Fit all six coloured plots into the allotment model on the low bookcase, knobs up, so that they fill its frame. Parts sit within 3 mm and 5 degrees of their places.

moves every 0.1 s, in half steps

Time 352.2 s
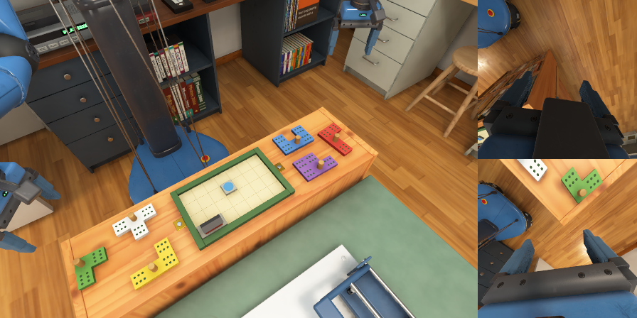C554 R398619297501600499497499400094e375579372 L574619425501600499600499491094e499575453

hold
B502498500
B507494500
B513489500
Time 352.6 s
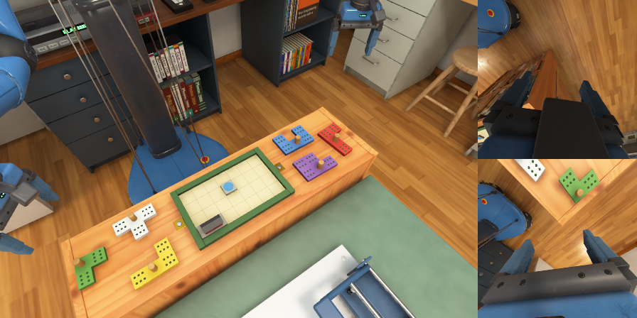C554 R398618296501600499497499400094e374579370 L573619423501600498600499491094e499575451

B519484500
B524479500
B528476500
B530475500
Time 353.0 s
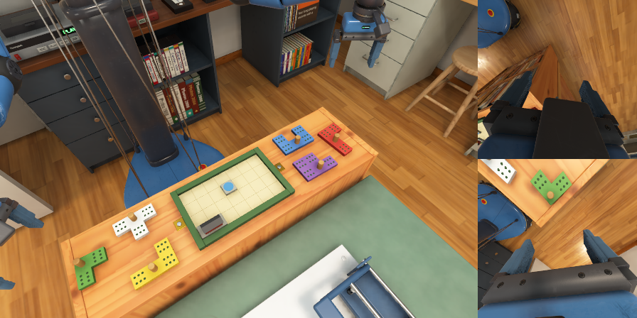C554 R396619283501600499497499400094e372579357 L571619410501600499600499491094e497575438

B530474500
B529475500
B526478500
B522482499
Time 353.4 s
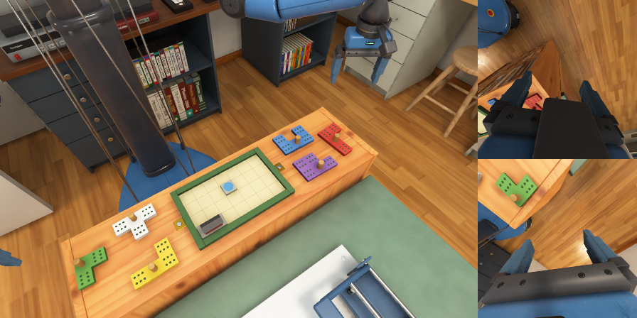C554 R393619264501600499497499400094e370579340 L569619391501600499600499491094e494575421

B517486499
B511491500
hold
hold
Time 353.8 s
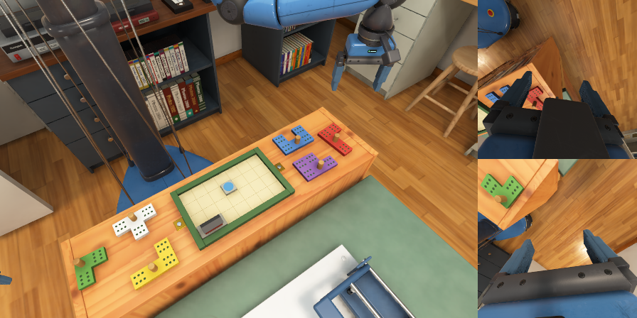C554 R393620258501600499497499400094e369579334 L568619386501600499600499491094e493575414

hold
hold
hold
hold
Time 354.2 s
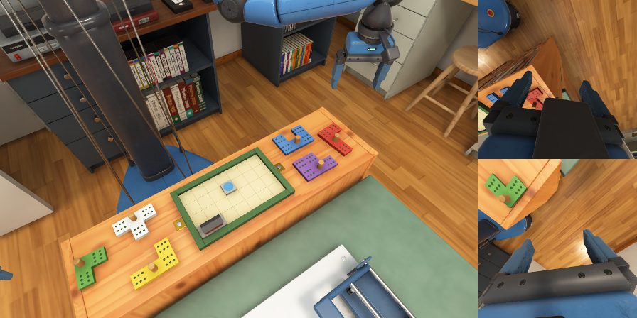C554 R393619260501600499497499400094e369579334 L568619387501600499600499491094e494575415

R499502497
hold
hold
hold
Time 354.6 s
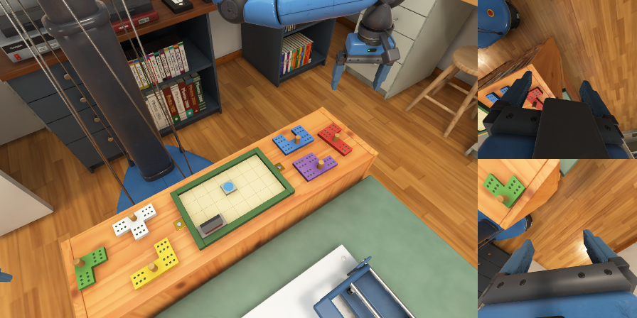C554 R393619259501600499497499400094e369579334 L568619387501600499600499491094e494575414

R485498498500504500500 L494500494498512499497
R466500491500508500500 L488500485499526497491
R446500485500512500500 L478498475499542494500
R433500482500516500500 L471498468498556492483
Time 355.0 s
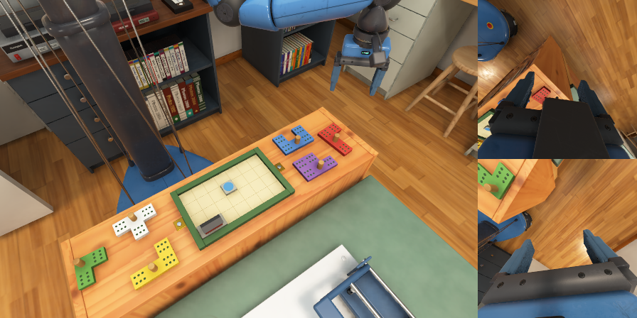C554 R384619257501600499490499401094e367579334 L565619383504600497594496466079e491576414

R430500484500518500500 L465500462499568490500
R436498489500516500500 L463498461499576490492
R452498494500512500500 L460498461499578490500
R467500496499508502500 L458498462499578490492
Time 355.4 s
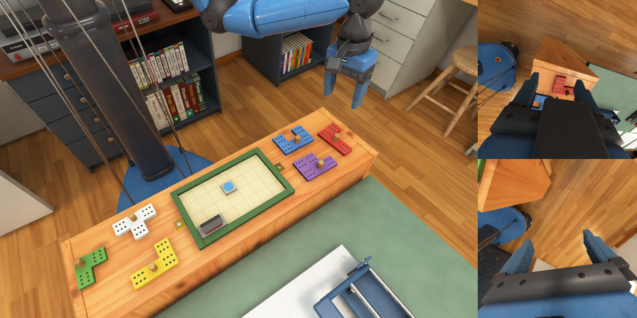C554 R372619255501600499479499402094e362579332 L556619374509599493559489420063e483580414

R478500498499504502500 L457496464500576488500
R487500499500502500500 L456494465500576488492
L455494467501576487500
L454492469501576487493
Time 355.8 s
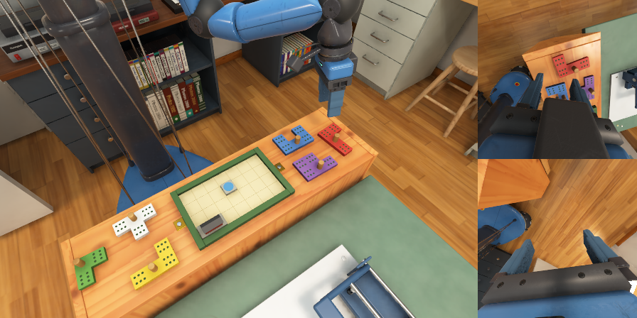C554 R369619254501600499478499403094e361579332 L546618366513598487503487401047e475583414

L453492473501576487500
L453492473502576485492
L452490475503574483500
L453488478503570483495
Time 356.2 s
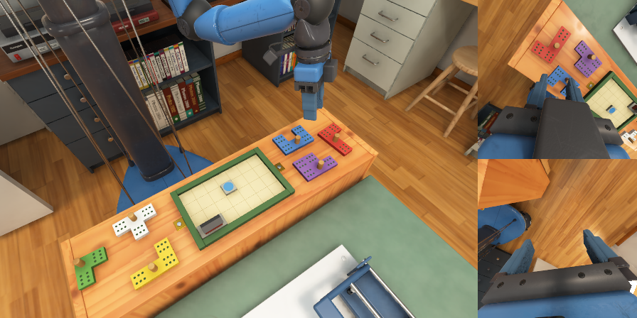C554 R369619254501600499478499403094e361579332 L536616360516597481447492415033e467586417

L459490482502562485500
L466492486501552487500
L476494490501538491500
L483496494500524496497
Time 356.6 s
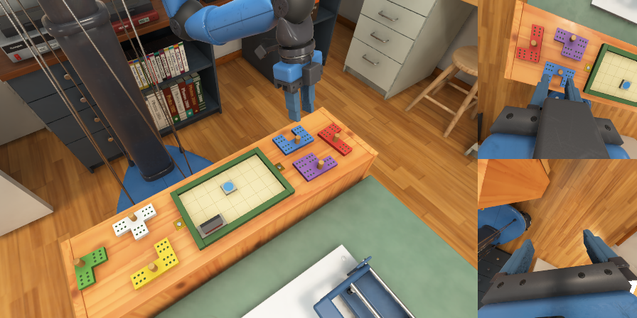C554 R369619254501600499478499403094e361579332 L529614357517596476421499439030e462587419

L490498496499514497500
L494498499499508497500
hold
L498500499
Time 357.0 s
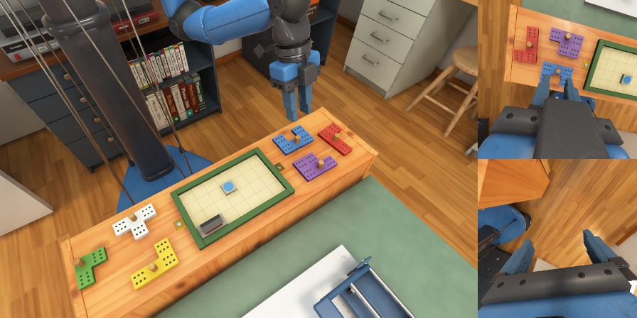C554 R369619254501600499478499403094e361579332 L528614357517595475417500444030e461587420

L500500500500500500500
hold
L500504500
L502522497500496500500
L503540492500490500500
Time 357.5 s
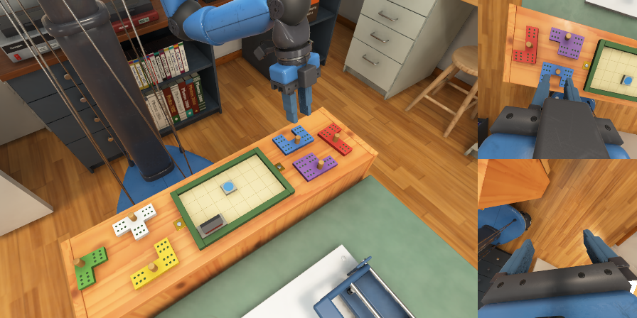C554 R369619254501600499478499403094e361579332 L528616356517595475418500443030e461588420

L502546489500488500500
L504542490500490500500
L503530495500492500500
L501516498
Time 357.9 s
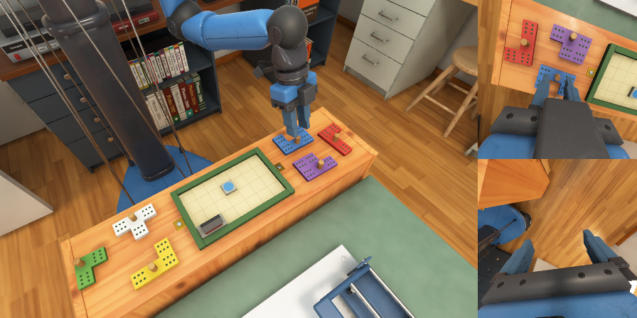C554 R369619254501600499478499403094e361579332 L529625354519595477423500436030e460588420

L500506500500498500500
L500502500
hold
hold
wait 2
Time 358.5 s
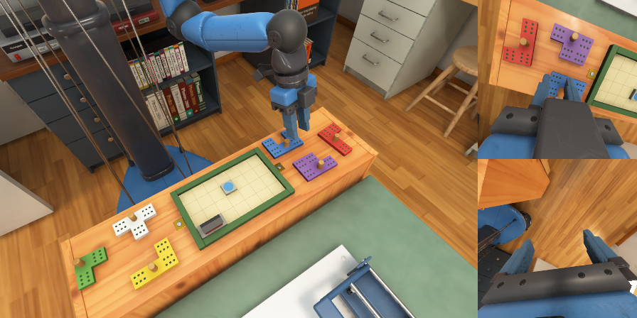C554 R369619254501600499478499403094e361579332 L529626354519595477423500436030e460588420

L483492497500498500500
L469490493500494500500
L467506489502494501500
L473522486502496501500
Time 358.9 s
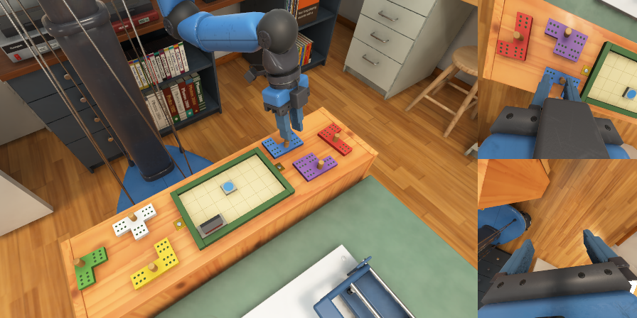C554 R369619254501600499478499403094e361579332 L524626353520596478425500433030e458588421

L487530487
L501528491
L506520494
L504512498
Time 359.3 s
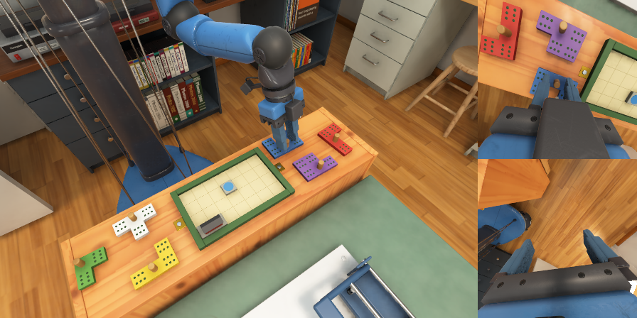C554 R369619254501600499478499403094e361579332 L522631350520596479426500433030e457588421

hold
L500500500500498500500
L500500500500498500470
hold
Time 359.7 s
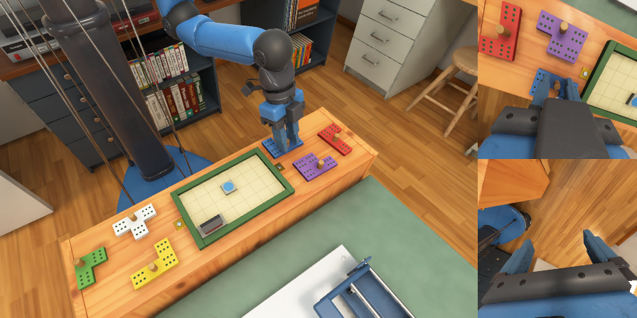C554 R369619254501600499478499403094e361579332 L523632350520596479426500432030e457588421

hold
hold
hold
hold
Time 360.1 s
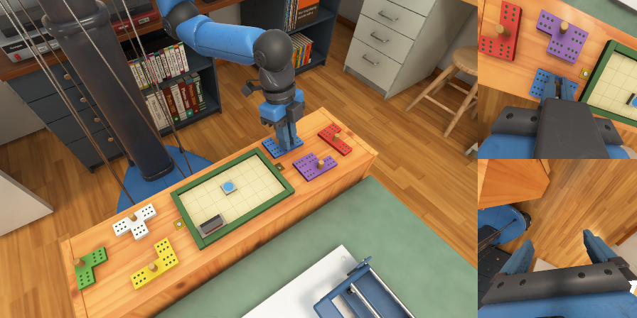C554 R369619254501600499478499403094e361579332 L523632350520596479426500432012e457588421

hold
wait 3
L500478500
L497452498500502500500
L486436489500512500500
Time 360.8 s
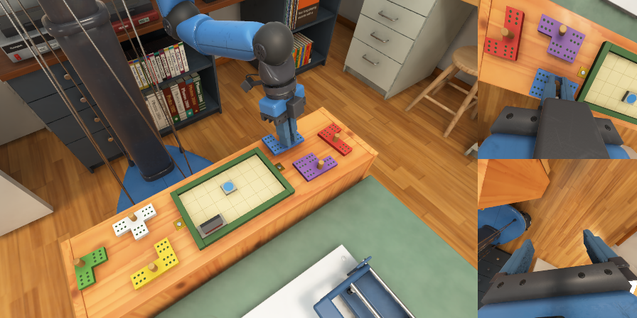C554 R369619254501600499478499403094e361579332 L523629350520596479426500432012e458588420

L470432477500524500500
L447452460500542500500
L428476446500558500500
L418492439499564502500
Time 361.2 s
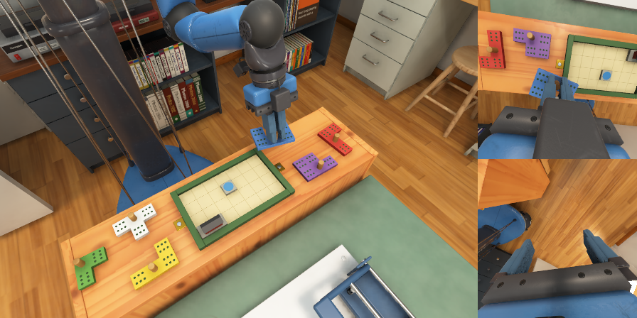C554 R369619254501600499478499403094e361579332 L511617342513596474409501458012e458587417

L415498440499566502500
L417500441500566500500
L417498441500566500500
L415498440499566502500
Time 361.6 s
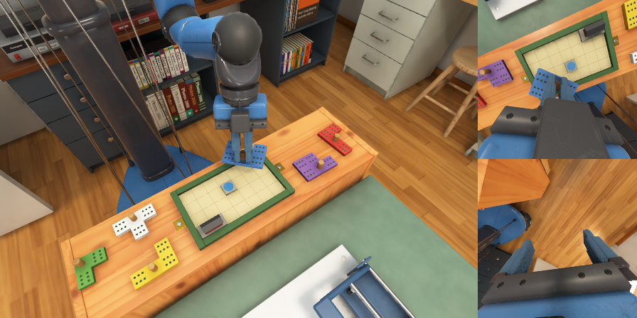C554 R369619254501600499478499403094e361579332 L493616328498596471400501508012e458586412

L417498441499566502500
L417500444500564500500
L421504446500562500500
L431514452500554500500
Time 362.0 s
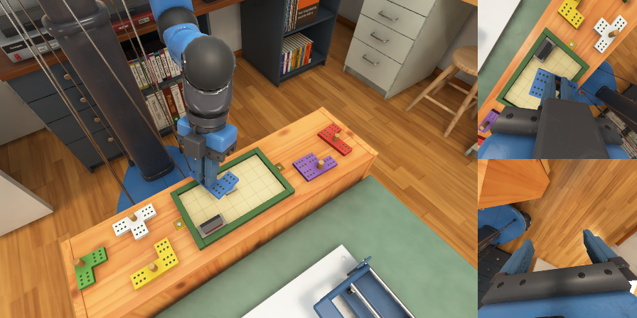C554 R369619254501600499478499403094e361579332 L474617315485596476416501555012e458584402

L445526463499544502500
L469536478499526502500
L490536494
L499526502
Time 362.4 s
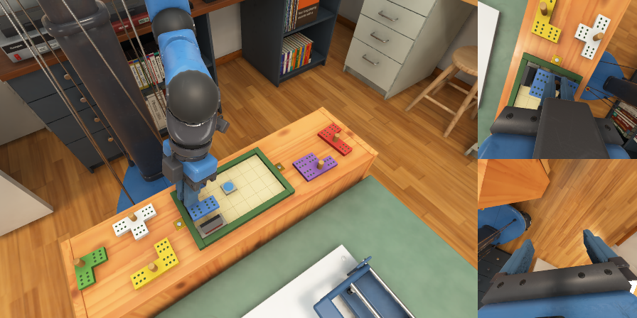C554 R369619254501600499478499403094e361579332 L466624310479596480430500572012e457582398

L502516501
hold
hold
hold
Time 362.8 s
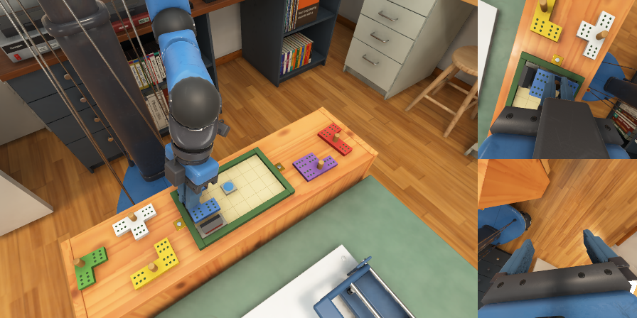C554 R369619254501600499478499403094e361579332 L467626310479596479430500571012e457582398

hold
L501500503
L501502503
L499506502
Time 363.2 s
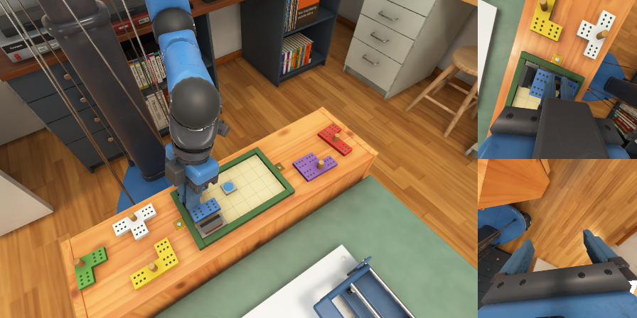C554 R369619254501600499478499403094e361579332 L467627310479596479430500571012e457582398

L499508502
L499510502
L500510500
L500510500
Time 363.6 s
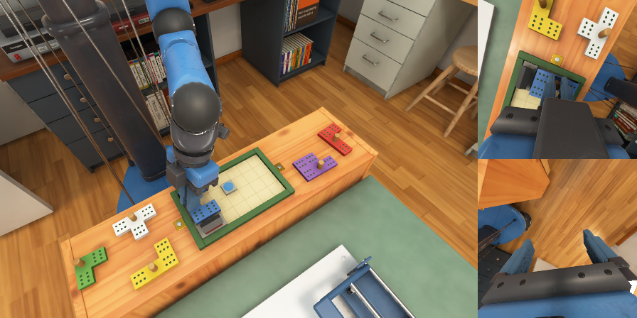C554 R369619254501600499478499403094e361579332 L466629310479596479430500571012e457583399

L500508500
L500506500
L498504499
L498504499
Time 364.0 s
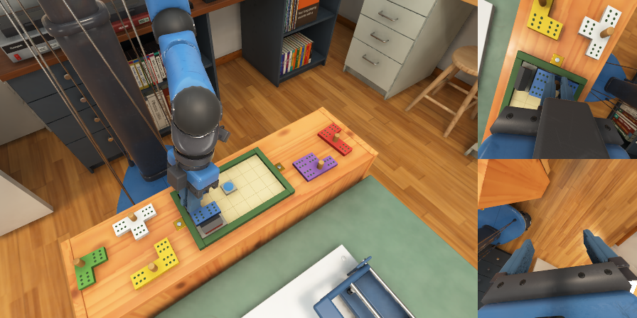C554 R369619254501600499478499403094e361579332 L466631310479596479430500571012e457583399

hold
hold
L500500500500502500510
L500500500500500500508
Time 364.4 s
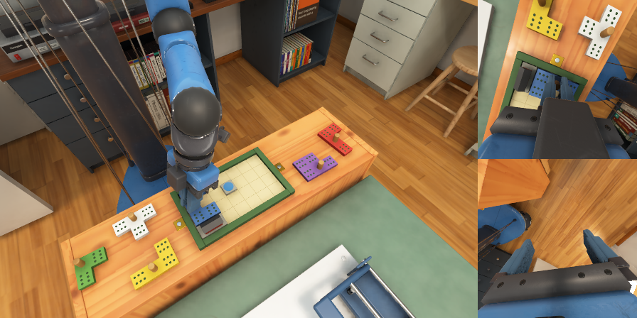C554 R369619254501600499478499403094e361579332 L466631310479596480430500572012e457583399

L500500500500500500500
hold
L499496502
L499474502
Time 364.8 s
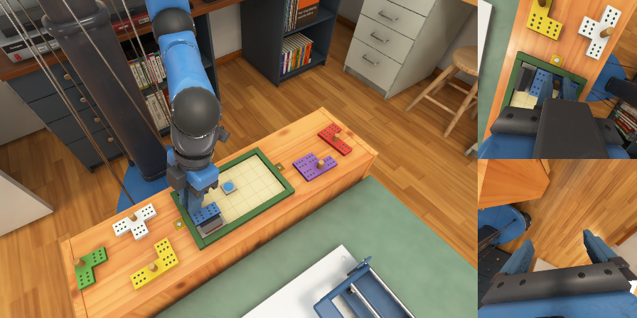C554 R369619254501600499478499403094e361579332 L466630310479596480430500571020e457583399

L496454500500498500500
L475444487500488500500
L448448474499476502504
L418468461496466502500
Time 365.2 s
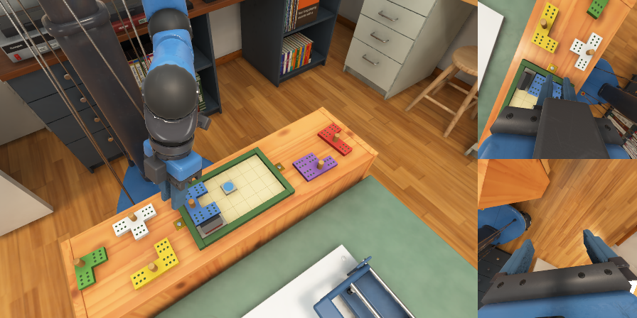C554 R369619254501600499478499403094e361579332 L458619306482595476421500562020e455582397

L401488450496458502506
L392498447496454502500
L390502446495452504505
L395506446495452504500
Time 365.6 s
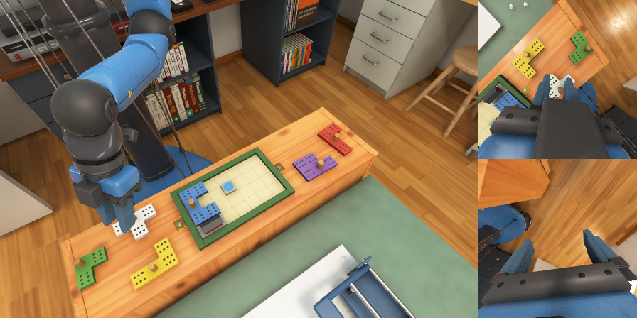C554 R369619254501600499478499403094e361579332 L434619294490594468405500530029e446580392

L401508450494454501500
L415512454494462501500
L434518462497470501500
L459522472497480501500
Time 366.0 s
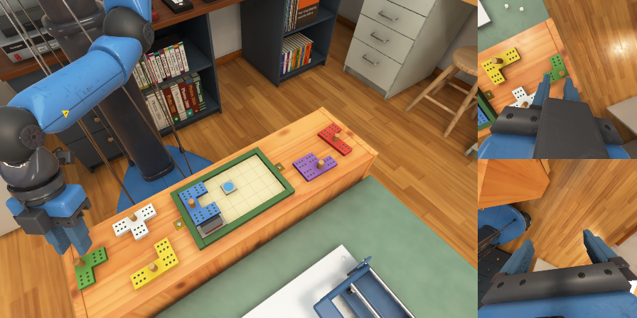C554 R369619254501600499478499403094e361579332 L417622284499593464400500504029e437575384

L478522482497490501500
L493518489
L499510494
L501506498
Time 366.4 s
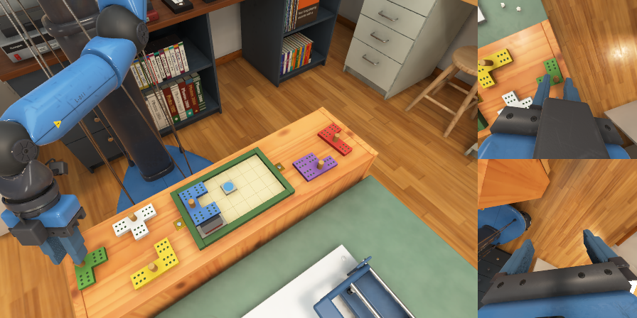C554 R369619254501600499478499403094e361579332 L415626282500593463400500501029e435573381

hold
hold
hold
L501514498
L503528495500498500500
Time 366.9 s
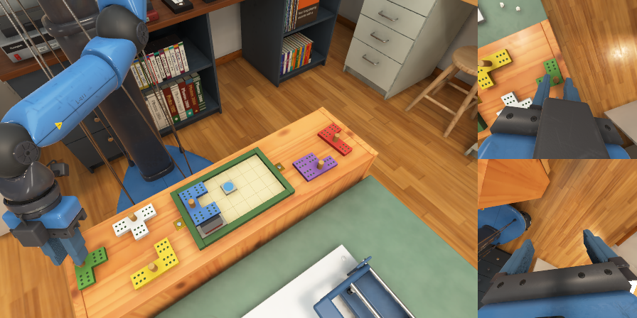C554 R369619254501600499478499403094e361579332 L415627282500593463400500501029e435573381

L503528492
L500520493
L499510497
hold
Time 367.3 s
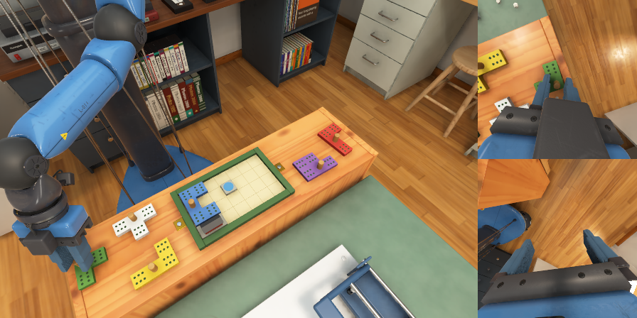C554 R369619254501600499478499403094e361579332 L416632280500593464400500500029e435572379

hold
L500498500500500500471
hold
hold
hold
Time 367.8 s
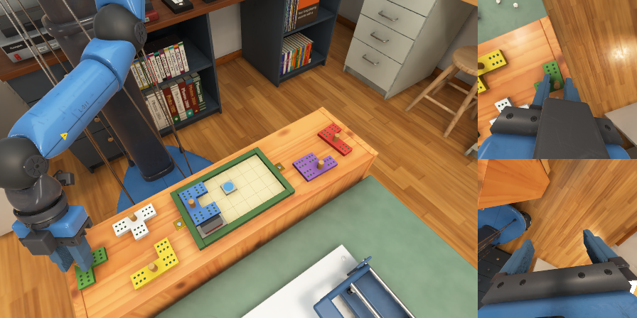C554 R369619254501600499478499403094e361579332 L416632280500593463400500500023e435572379

L500500500
hold
hold
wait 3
L500478500
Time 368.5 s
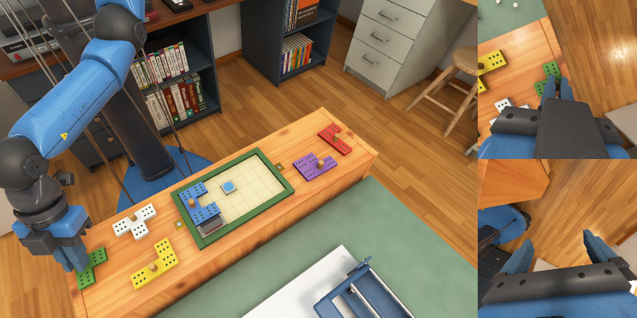C554 R369619254501600499478499403094e361579332 L416632280500593463400500500012e435572379

L503454502
L514438511
L533434523
L562452544
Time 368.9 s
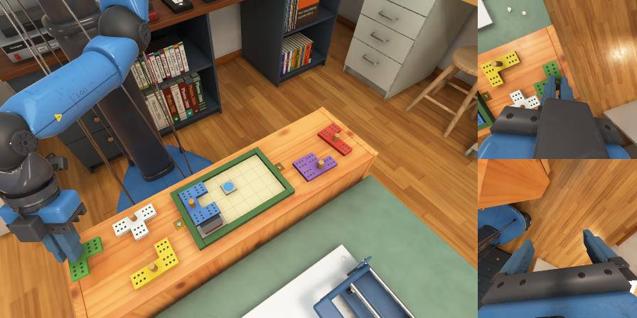C554 R369619254501600499478499403094e361579332 L419619283500593463400500500012e437574382

L590476560
L603492569500498500500
L607498574
L607500574501498498500
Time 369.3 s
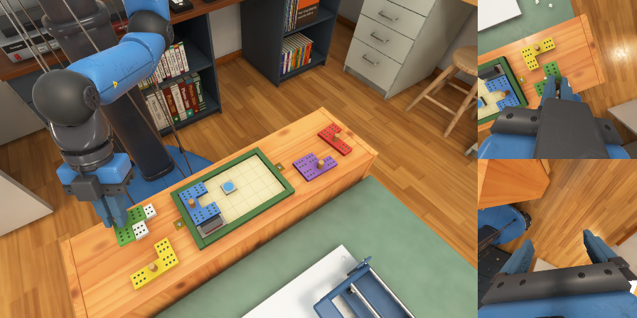C554 R369619254501600499478499403094e361579332 L440616297500593463400500499012e445582396

L607500574
L608500572501498498500
L607502571
L607502574502496501500
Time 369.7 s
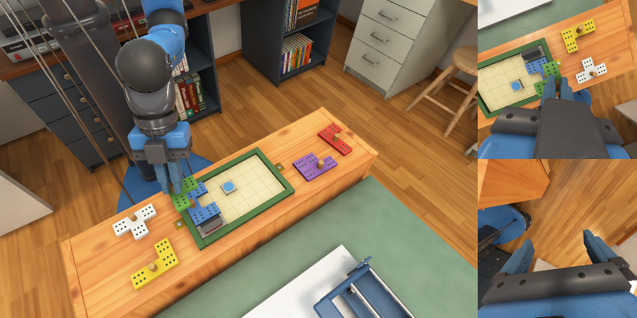C554 R369619254501600499478499403094e361579332 L464616313501593463400500499012e451587410

L607500574
L604502572501498498500
L599508568
L583520556501498498500
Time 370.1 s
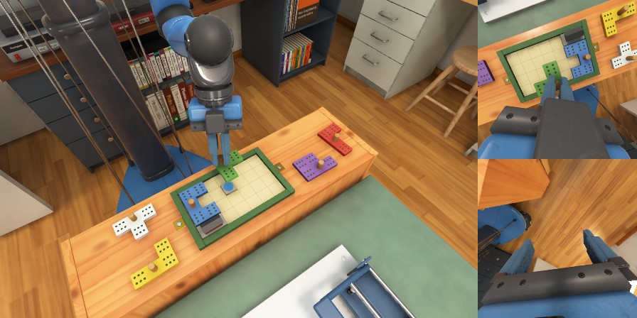C554 R369619254501600499478499403094e361579332 L484616327501593463400500497012e454588419

L563532542
L536536525
L513534510
L502526501
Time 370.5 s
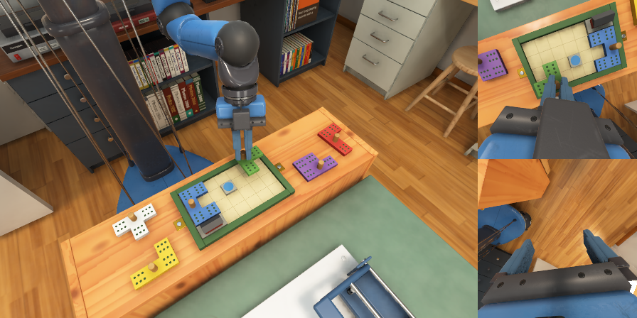C554 R369619254501600499478499403094e361579332 L495624335501593464400500496012e453589422

L500514500
L500506500
hold
hold
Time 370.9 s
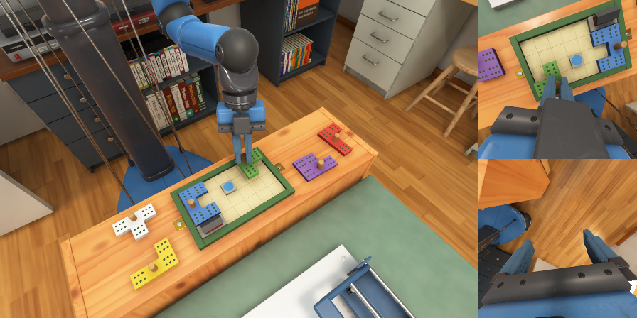C554 R369619254501600499478499403094e361579332 L495626335501593464400500496012e453589423

hold
L500502500
L500504500
L500508500
L500510500
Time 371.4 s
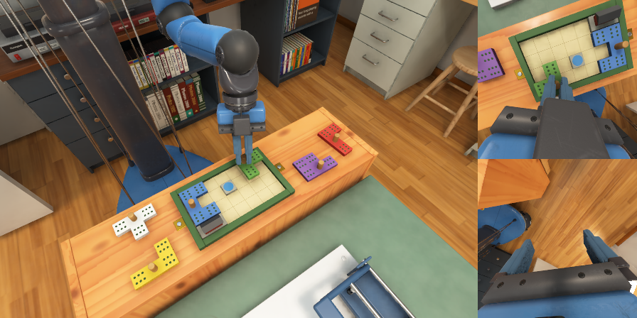C554 R369619254501600499478499403094e361579332 L495627335501593464400500496012e453589423

L500510500
L499510502
L499510502
L499508502
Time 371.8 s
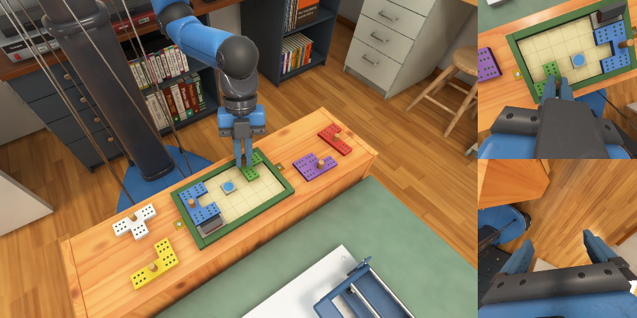C554 R369619254501600499478499403094e361579332 L495629335501593464400500496012e453589423

L501506503
L501504503
hold
L500502500
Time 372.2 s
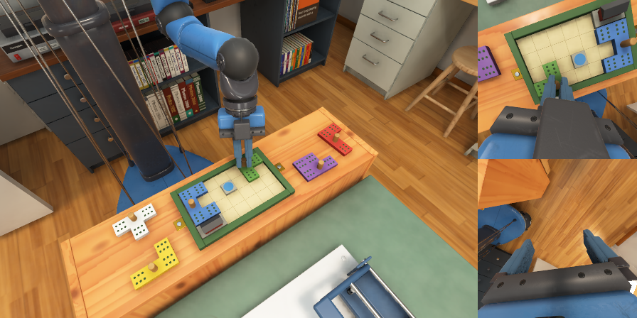C554 R369619254501600499478499403094e361579332 L495630335502593464400500496012e453589424

hold
hold
L500502500500500500510
L500502500500500500508
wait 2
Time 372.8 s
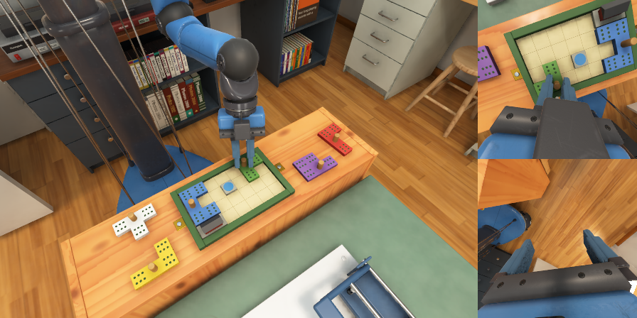C554 R369619254501600499478499403094e361579332 L495631335502593464400500496020e453589424

R500498500
L500498500
L500484500
L500462500
L516448501500492500503
